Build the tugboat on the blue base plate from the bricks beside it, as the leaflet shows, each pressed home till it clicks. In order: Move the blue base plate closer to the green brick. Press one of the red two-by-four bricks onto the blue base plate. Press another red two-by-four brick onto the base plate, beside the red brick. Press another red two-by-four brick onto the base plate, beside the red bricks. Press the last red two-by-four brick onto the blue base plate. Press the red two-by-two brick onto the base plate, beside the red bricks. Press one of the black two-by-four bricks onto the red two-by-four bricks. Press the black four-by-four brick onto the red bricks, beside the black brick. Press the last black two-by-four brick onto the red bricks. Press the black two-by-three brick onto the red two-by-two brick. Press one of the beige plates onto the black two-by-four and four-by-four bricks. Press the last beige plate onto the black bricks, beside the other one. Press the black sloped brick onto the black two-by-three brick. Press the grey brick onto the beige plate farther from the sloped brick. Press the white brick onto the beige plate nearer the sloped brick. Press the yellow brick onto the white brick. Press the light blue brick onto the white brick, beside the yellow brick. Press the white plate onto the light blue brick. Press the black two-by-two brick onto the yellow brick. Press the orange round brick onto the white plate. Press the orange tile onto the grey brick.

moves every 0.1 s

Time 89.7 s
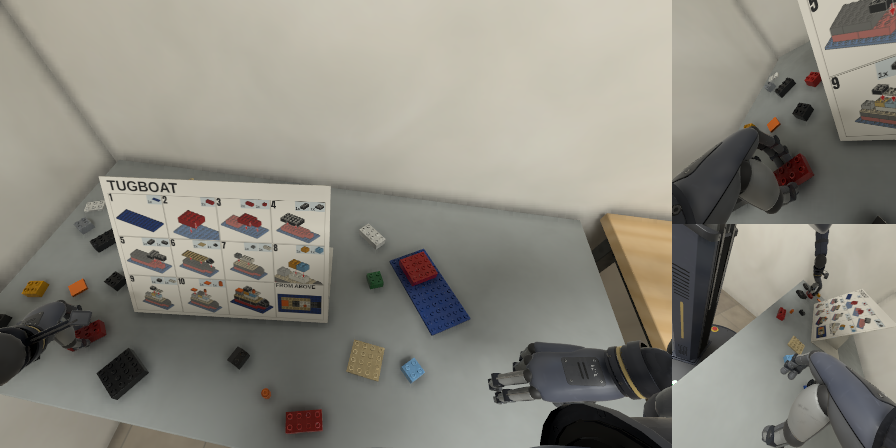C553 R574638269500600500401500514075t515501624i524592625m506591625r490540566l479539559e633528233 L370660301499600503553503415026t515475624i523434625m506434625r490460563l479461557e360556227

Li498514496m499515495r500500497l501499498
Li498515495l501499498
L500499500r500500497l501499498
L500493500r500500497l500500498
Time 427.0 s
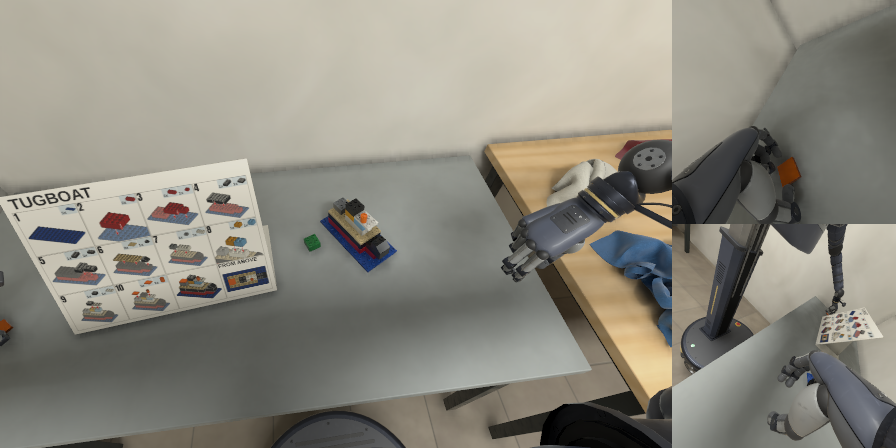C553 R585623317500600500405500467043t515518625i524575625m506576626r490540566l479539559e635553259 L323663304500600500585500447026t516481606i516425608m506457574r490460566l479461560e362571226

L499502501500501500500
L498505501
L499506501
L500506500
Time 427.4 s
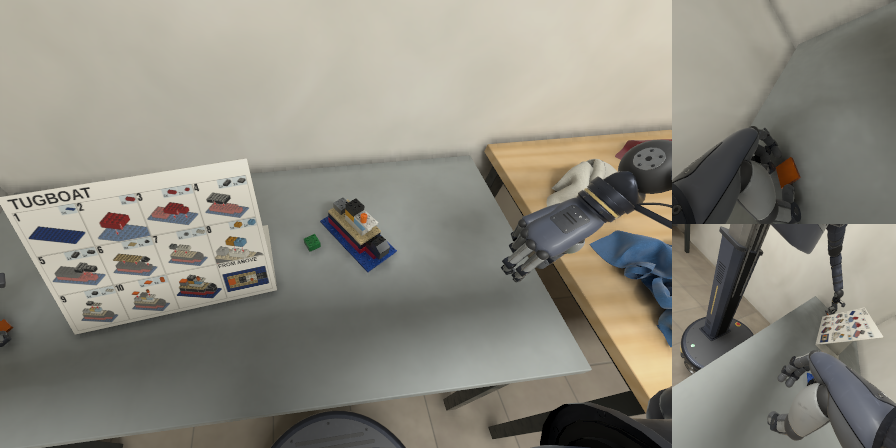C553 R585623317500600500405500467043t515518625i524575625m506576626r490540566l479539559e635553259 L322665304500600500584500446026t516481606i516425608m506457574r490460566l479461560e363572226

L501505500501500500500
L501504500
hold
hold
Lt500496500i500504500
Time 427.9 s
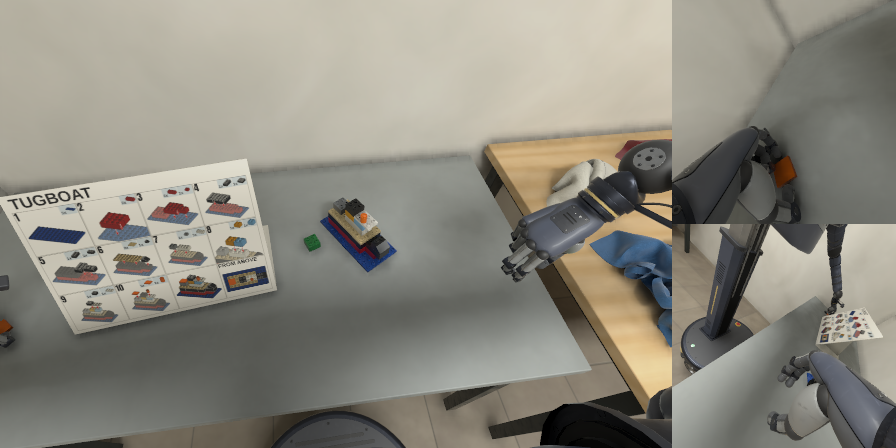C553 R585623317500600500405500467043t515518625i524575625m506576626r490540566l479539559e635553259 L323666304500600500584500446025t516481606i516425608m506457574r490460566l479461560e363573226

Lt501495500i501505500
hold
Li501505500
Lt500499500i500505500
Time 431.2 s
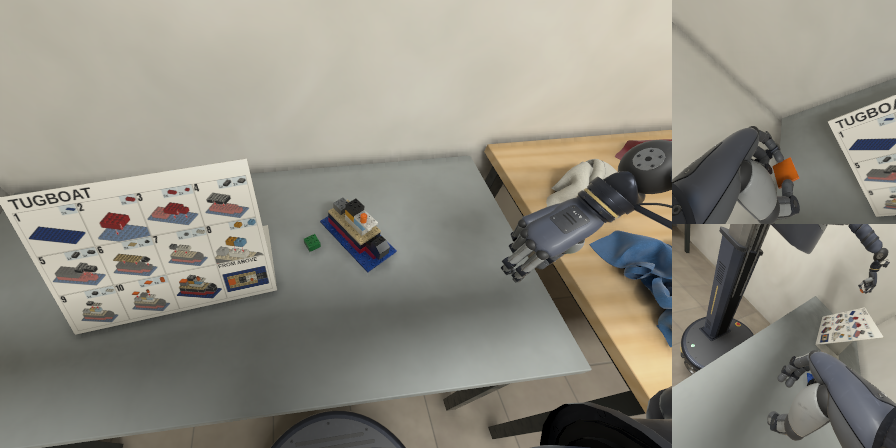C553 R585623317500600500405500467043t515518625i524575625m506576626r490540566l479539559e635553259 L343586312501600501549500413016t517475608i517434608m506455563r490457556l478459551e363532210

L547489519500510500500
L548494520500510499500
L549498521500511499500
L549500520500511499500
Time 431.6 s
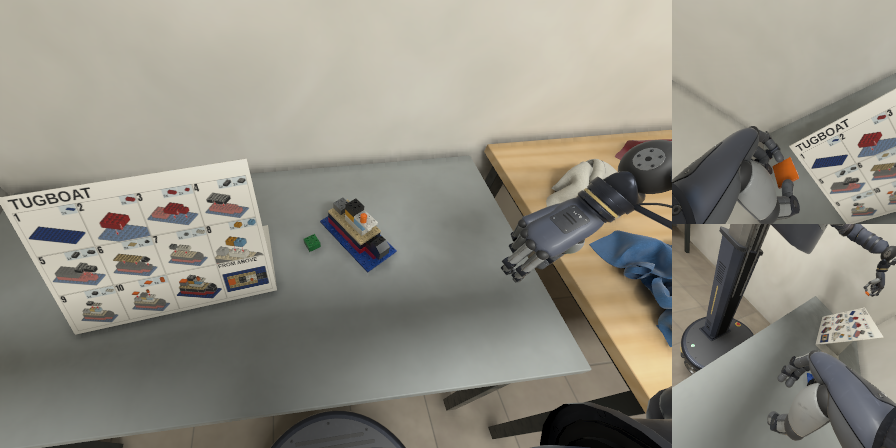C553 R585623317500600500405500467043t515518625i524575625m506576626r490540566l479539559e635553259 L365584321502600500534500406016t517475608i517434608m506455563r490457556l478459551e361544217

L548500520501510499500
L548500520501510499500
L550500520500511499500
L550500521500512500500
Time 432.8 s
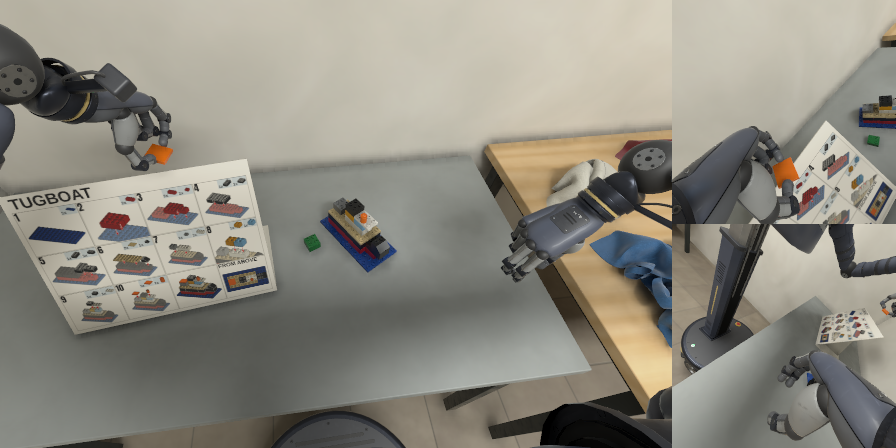C553 R585623317500600500405500467043t515518625i524575625m506576626r490540566l479539559e635553259 L430584348504600499484500401016t517475608i517434608m506455563r490457556l478459551e380579271

L549500519501511499500
L549500519500511499500
L549499520500510499500
L549499520501510500500
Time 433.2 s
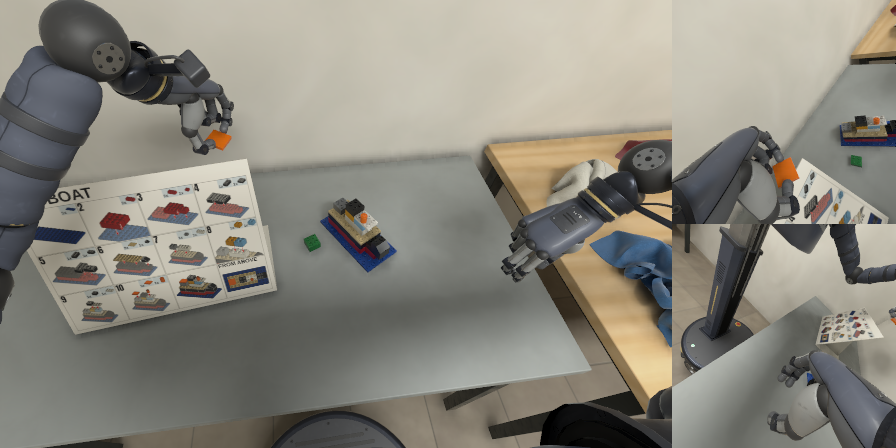C553 R585623317500600500405500467043t515518625i524575625m506576626r490540566l479539559e635553259 L452584357505600498468500405016t517475608i517434608m506455563r490457556l478459551e393580286

L549500520501510500500
L549501520500510499500
L549502520500510499500
L548505519501510499500
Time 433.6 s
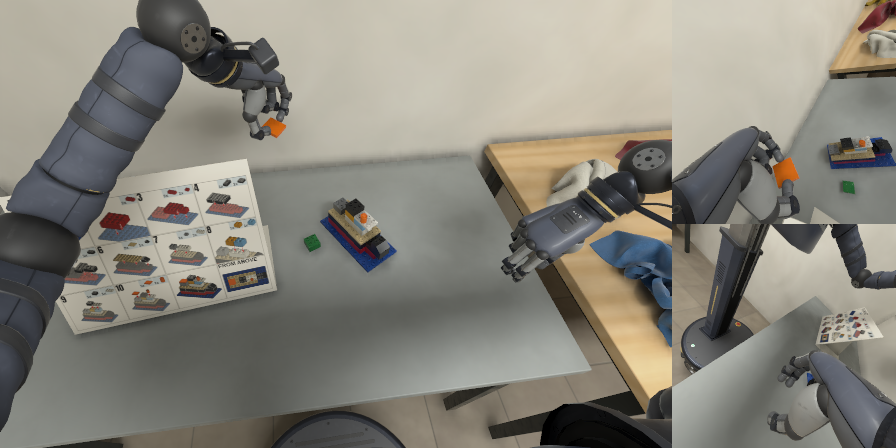C553 R585623317500600500405500467043t515518625i524575625m506576626r490540566l479539559e635553259 L474584366505600497454500411016t517475608i517434608m506455563r490457556l478459551e409577297

L547511519501510499500
L545517519500509499500
L541526517500509499500
L536535514501509499500
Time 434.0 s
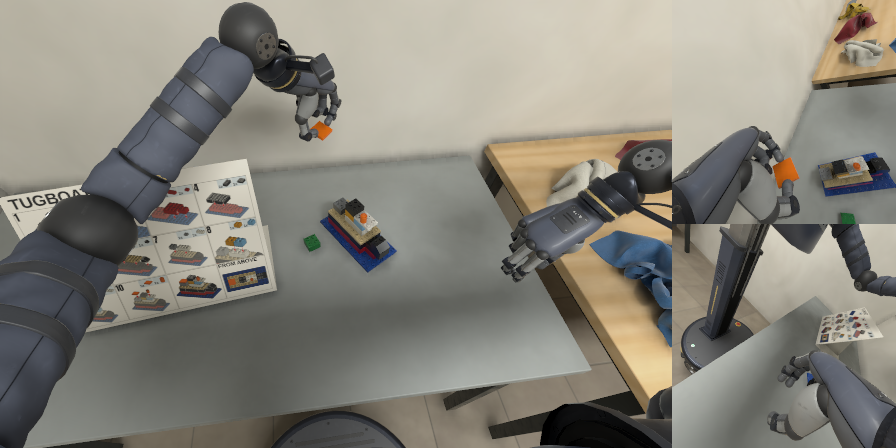C553 R584623317500600500405500467043t515518625i524575625m506576626r490540566l479539559e634553259 L494594374505600496441500419016t517475608i517434608m506455563r490457556l478459551e425576303

L527543511501509499500
L519548508500509500500e516513497
L512551506500508499500e511515495
L506553503501508499500
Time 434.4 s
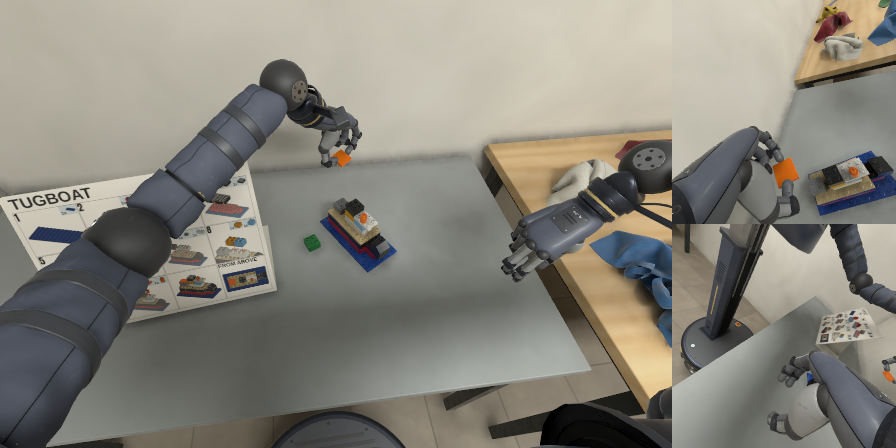C553 R585623317500600500405500467043t515518625i524575625m506576626r490540566l479539559e635553259 L502615377505600495431500428016t517475608i517434608m506455563r490457556l478459551e434582302

L502552501501507499500t500483492i503515493
L500549501500506499500
L499543500500506500500
L500537499500505500500e506506497
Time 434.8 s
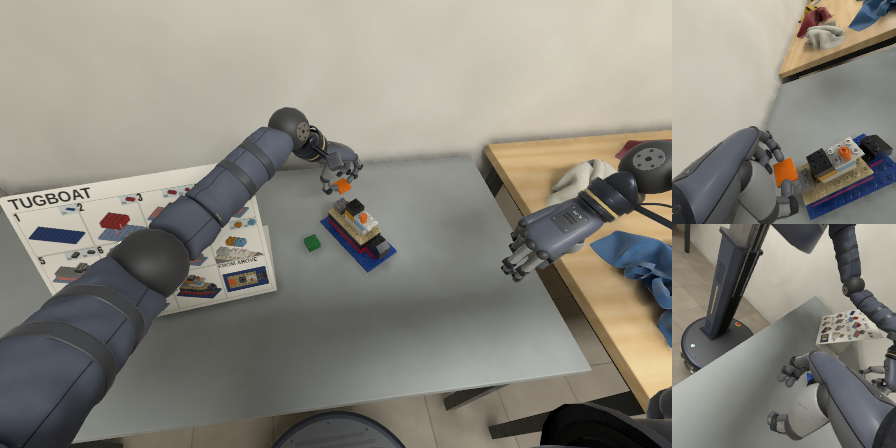C553 R585623317500600500405500467043t515518625i524575625m506576626r490540566l479539559e635553259 L503635377504600494424500435015t516475607i518433609m506455563r490457556l478459551e438589299

L500530500500504500500e504500500
L499524500501503500500e503500501
L499518500e502501500
L499513500e502501500
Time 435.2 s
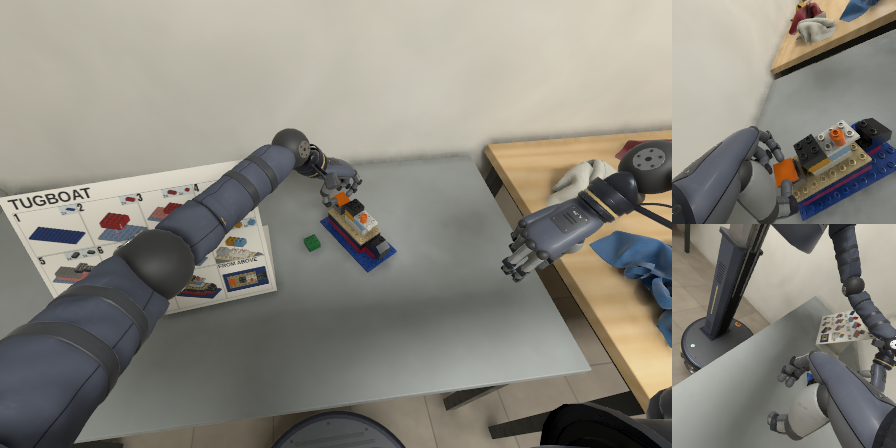C553 R585623317500600500405500467043t515518625i524575625m506576626r490540566l479539559e635553259 L502645377504600495421500438015t516475607i518433609m506455563r490457556l478459551e440589299

L500506500500500499500e501499501
Le500499501
L499500500500500500500
hold
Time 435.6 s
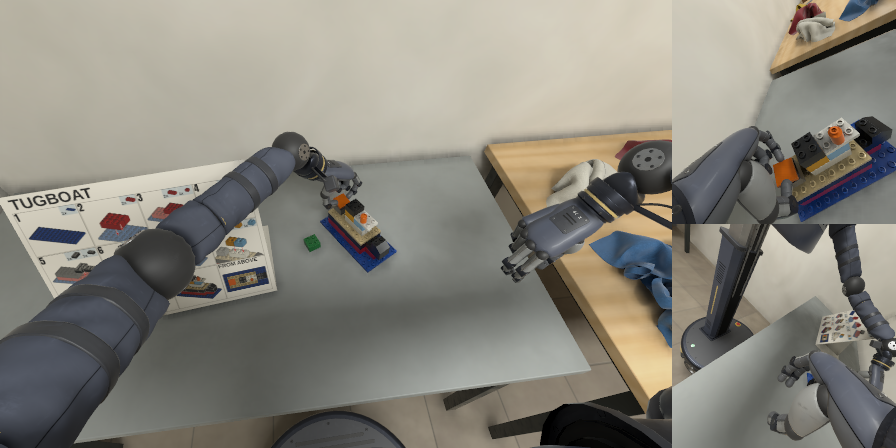C553 R585623317500600500405500467043t515518625i524575625m506576626r490540566l479539559e635554259 L502647377505600495421500438015t516475607i518433609m506455563r490457556l478459551e440589299

hold
L500501500497499499500t502484493i502516492
L500502500495497497500
L501502500e502497503
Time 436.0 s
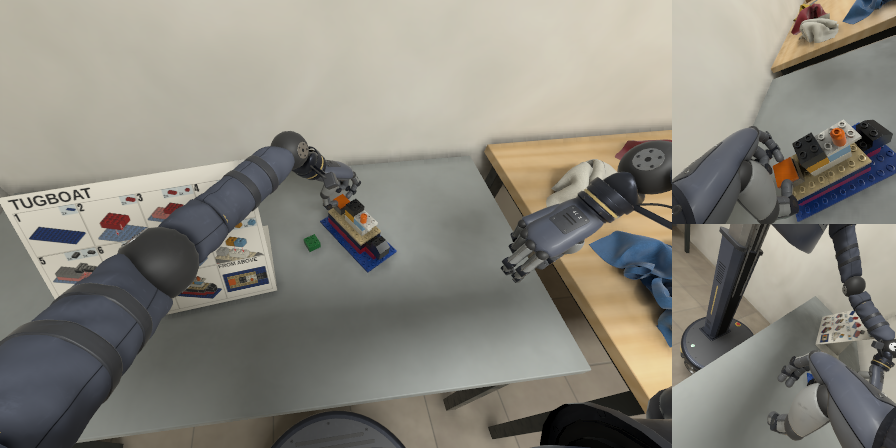C553 R585623317500600500405500467043t515518625i524575625m506576626r490540566l479539559e635553259 L503647377508599490423500436015t517475607i517433609m506455563r490457556l478459551e442588299

L501503500e500496503
L500502501499500500500e502496501
L500503500e501497501
L501503499500500500500e498498501
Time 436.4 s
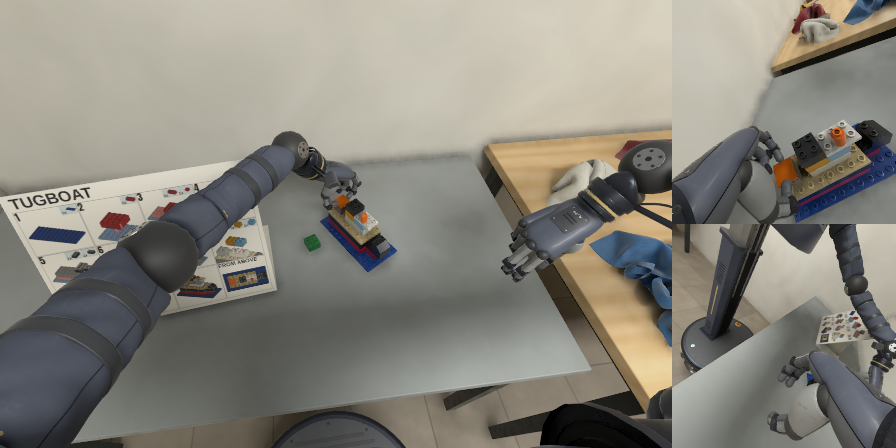C553 R585623317500600500405500467043t515518625i524575625m506576626r490540566l479539559e635553259 L503647377508599490423499437015t516475607i517433609m506455563r490457556l478459551e442586301

Le498498501
L501502500
L500502502
L499502502e501497502
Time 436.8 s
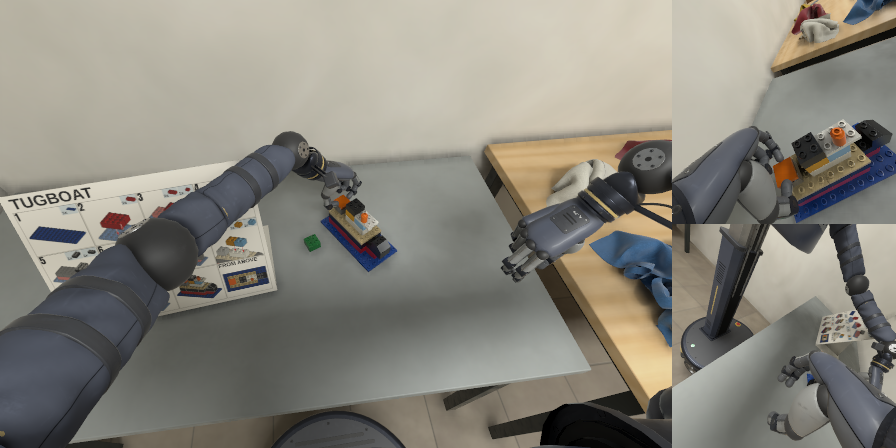C553 R585623317500600500405500467043t515518625i524575625m506576626r490540566l479539559e635553259 L503647378508599490423499437015t516475607i517433609m506455563r490457556l478459551e442585301

L498503501e496495501
L497502499
L498502497
hold
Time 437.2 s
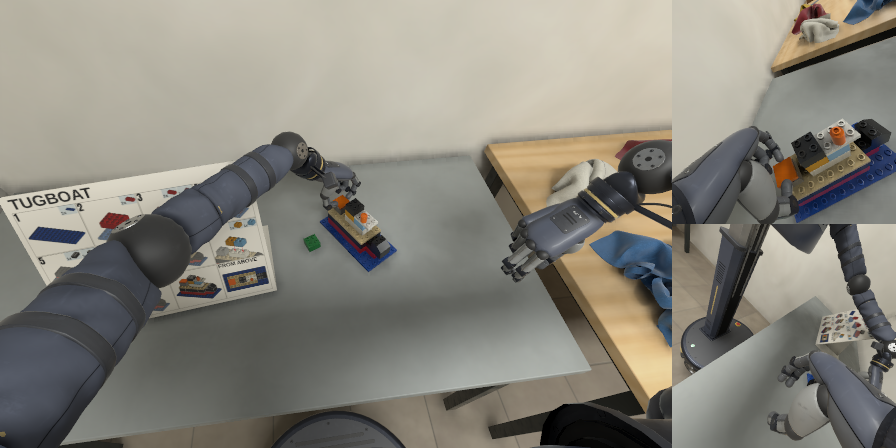C553 R585623317500600500405500467043t515518625i524575625m506576626r490540566l479539559e635553259 L502647377508599490423500436015t517475607i517433609m506455563r490457556l478459551e440584301

L501503498e499497501
L501503499e501496503
L501504500e502497501
L500507501e503498500
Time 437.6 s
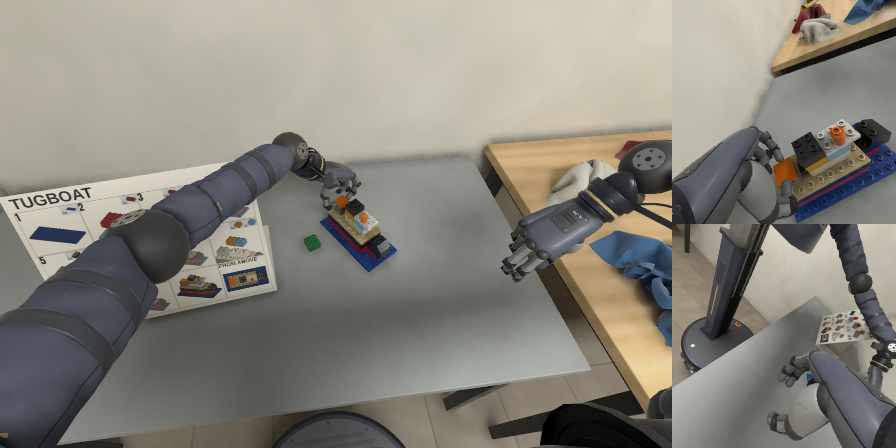C553 R585623317500600500405500467043t515518625i524575625m506576626r490540566l479539559e635554259 L503648377508599490423500436016t517475607i517433608m506455563r490457556l478459551e440583302

L500510500
L500513500
L500513500
L500514500
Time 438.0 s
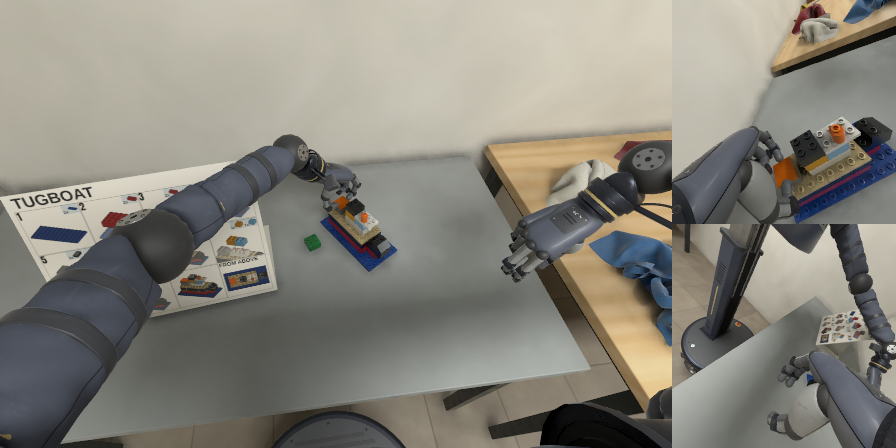C552 R585622317500600501405500467043t515518625i524575625m506576626r490540566l479539559e635554260 L503649378508599490423500437016t517475607i517433608m506455563r490457556l478459551e441583303

hold
hold
hold
L501504499t500488496i502512495
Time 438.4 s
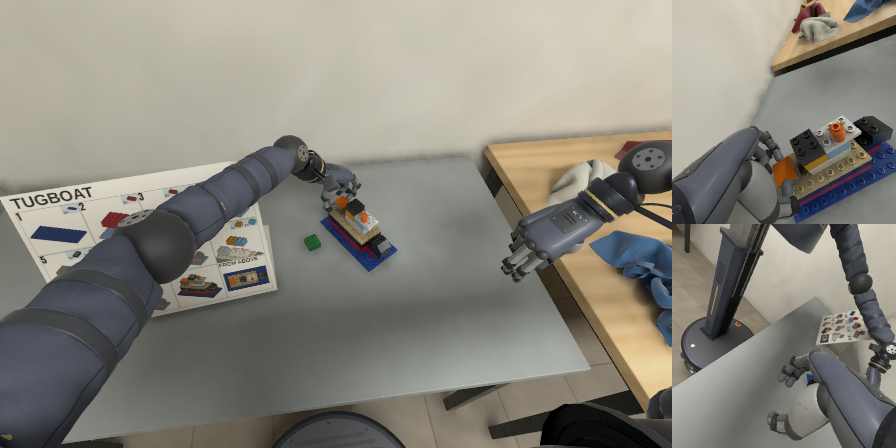C553 R585623317500600500405500467043t515518625i524575625m506576626r490540566l479539559e635554260 L503649378508599490423500436016t518475606i517433608m506455563r490457556l478459551e442583303

R501501502 L501498499t500496499i501505499
L500498500t500501500i500499500
Lt500503500i500498500
R499499499 Lt499505501i499496500
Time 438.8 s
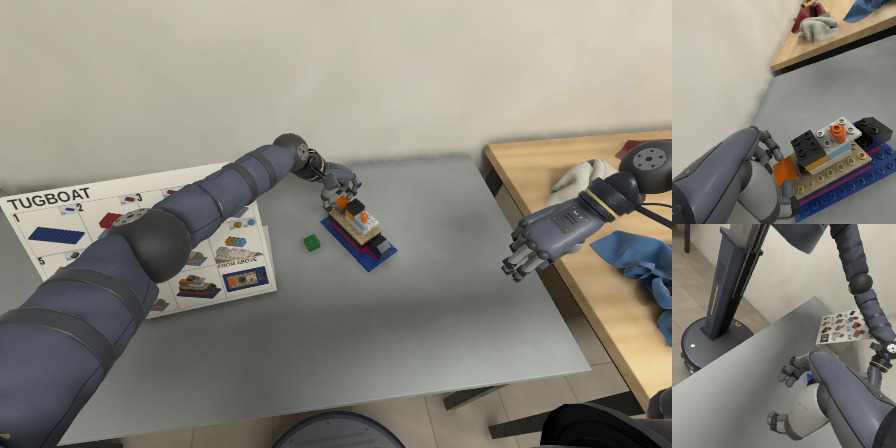C553 R585623317500600500405500467043t515518625i524575625m506576626r490540566l479539559e635553259 L503649377508599490423499437018t518477607i517432608m506455563r490457556l478459551e440582302

L500498499t499505500i499495500
L500492500i499494499m500501505r500502504l500501501
L498484500m500502507l501502505
L493475497501500501500i500497500m500502508r500502507l500501504
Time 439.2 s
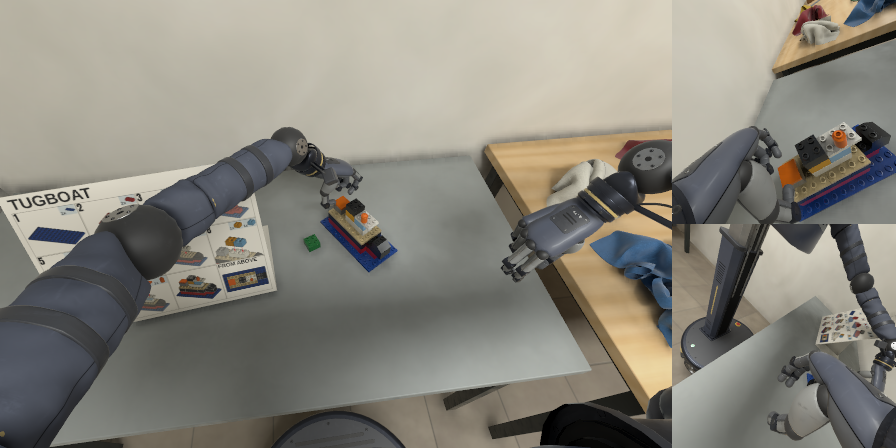C553 R584623317500600500405500467043t515518625i524575625m506576626r490540566l479539559e634553259 L502644377507599490423499436025t517481607i516426607m506457568r490459559l478460554e438581302

L486469492502500502500m500500506l500501503e465484502
L477465488503500502500m500499504r500500502l500500502
L469464485503500502500m500499503r500500502
L465465483503500502500r500501503l501500502
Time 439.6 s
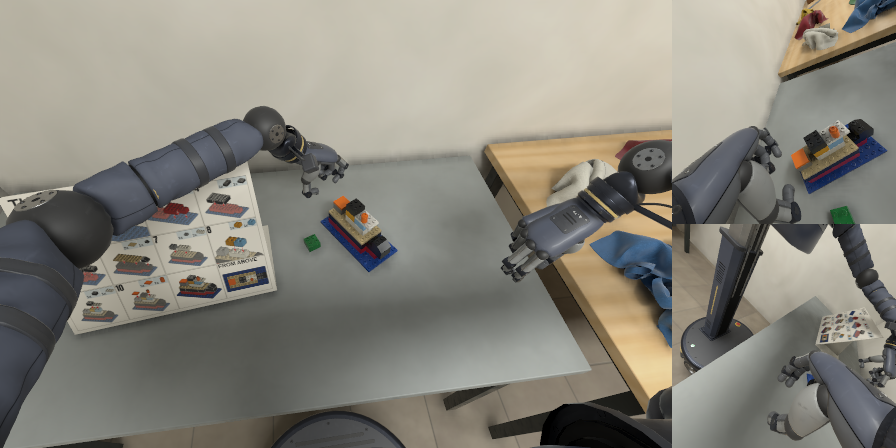C553 R585623317500600500405500467043t515518625i524575625m506576626r490540566l479539559e635553259 L491628372504600495423500436025t517481607i517425608m506457574r490459563l478460557e419574302

L464466482503500502500
L466469483502500502500l500500502
L470473485502501502500e467482487
L477479488501501502500e477486490
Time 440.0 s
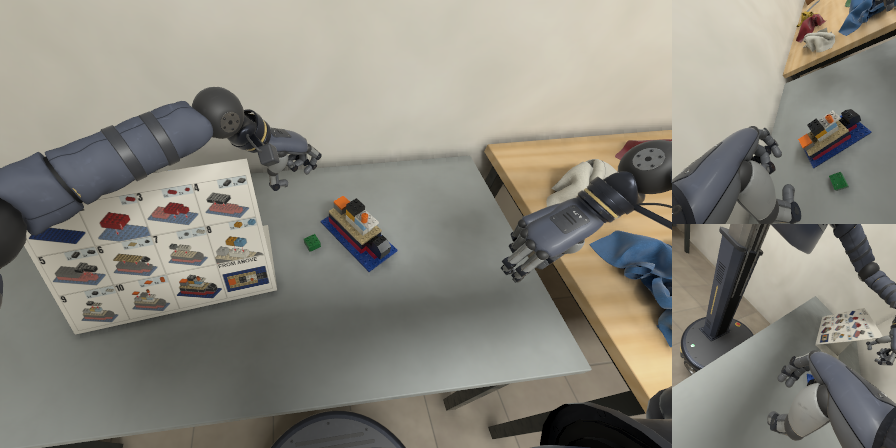C553 R585623317500600500405500467043t515518625i524575625m506576626r490540566l479539559e635554259 L477615365501600500423501436025t517481607i517425608m506457574r490460566l478460559e401566296

L483485491500500501500l500500501e484491492
L491492495
hold
hold
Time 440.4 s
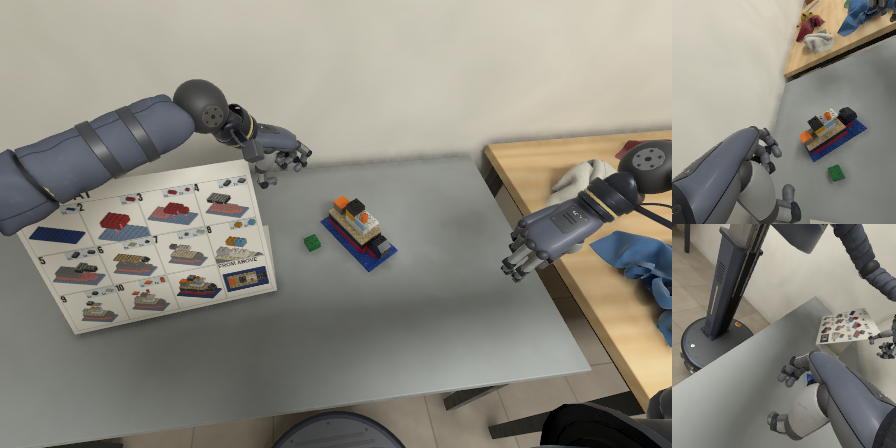C553 R585623317500600500405500467043t515518625i524575625m506576626r490540566l479539559e635554259 L473612363500600500423500436025t517481607i517425608m506457574r490460566l478460559e397564294

L500500501
hold
hold
hold
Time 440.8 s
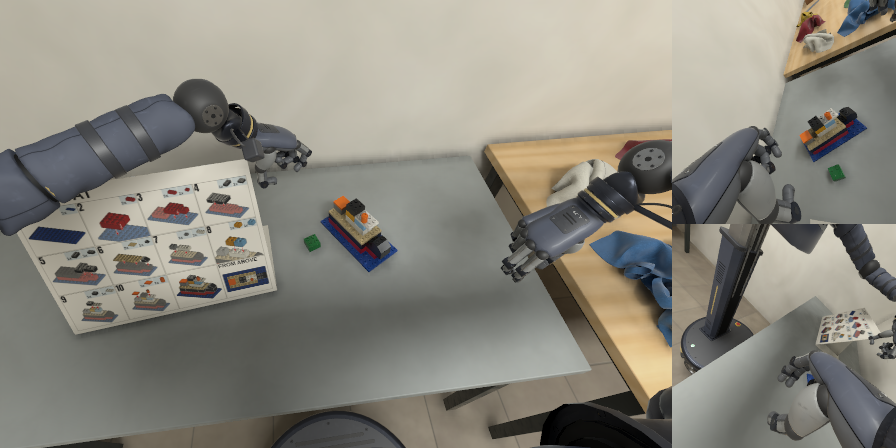C553 R585623317500600500405500467043t515518625i524575625m506576626r490540566l479539559e635553259 L473612363500600500423500436025t517481607i517425608m506457574r490460566l478460559e397564294

hold
hold
hold
hold
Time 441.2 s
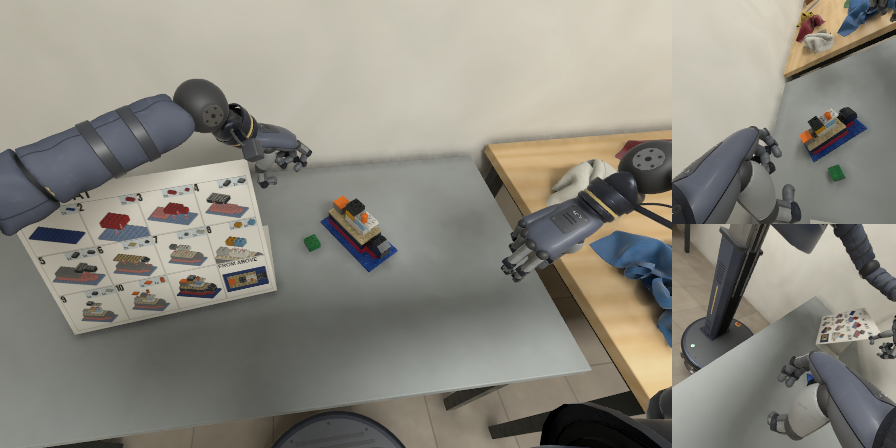C553 R585623317500600500405500467043t515518625i524575625m506576626r490540566l479539559e635553259 L473612363500600500423500436025t517481607i517425608m506457574r490460566l478460559e397564294

done
